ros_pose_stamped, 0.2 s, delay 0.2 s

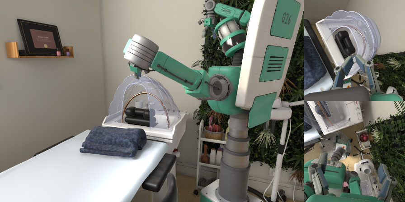R 408 -241 785, 0 0 -100, 0 -100 0, 116. L 503 329 527, 57 -47 -67, 18 -73 67, 8. Base. Camera -500 1003 637, 77 -60 -22, -61 -79 0
right_pose: {position: {x: 0.4077, y: -0.2412, z: 0.7851}, orientation: {x: -1.000, y: 0.000, z: 0.000, w: 0.001}}
right_gripper: {position: 0.1160}
left_pose: {position: {x: 0.5030, y: 0.3295, z: 0.5274}, orientation: {x: 0.893, y: 0.189, z: 0.254, w: 0.319}}
left_gripper: {position: 0.0083}
base: {forward: 0.0000, left: 0.0000, turn_left: 0.000}

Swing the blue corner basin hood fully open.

right_pose: {position: {x: 0.4080, y: -0.2407, z: 0.7851}, orientation: {x: -1.000, y: 0.000, z: 0.000, w: 0.001}}
left_pose: {position: {x: 0.5492, y: 0.3298, z: 0.4530}, orientation: {x: 0.855, y: 0.221, z: 0.292, w: 0.367}}
left_gripper: {position: 0.0000}
base: {forward: 0.0000, left: 0.0001, turn_left: 0.000}
